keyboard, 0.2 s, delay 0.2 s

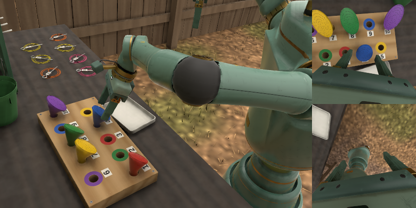R 179 360 991, 0 100 0, 17 0 99, 110. L -106 543 674, -41 91 -11, -26 0 97, 67. Camera 1466, 6 60 79, 100 -9 0

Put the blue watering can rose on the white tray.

L> a4 f7 s1
